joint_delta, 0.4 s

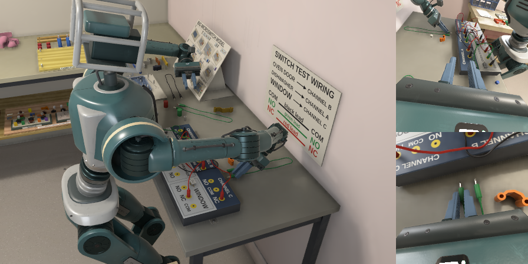R joints 86 6 -118 49 134 -103 37, 437 -83 836, -71 0 -71, 0 100 0, 10. L joints 98 76 -111 81 162 -91 76, 402 332 996, -17 -92 -35, -98 18 0, 27. Torso joints 352. Base. Camera -98 -1016 1750, 31 76 -57, 93 -35 3

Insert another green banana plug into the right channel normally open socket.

R532517519536506482528490
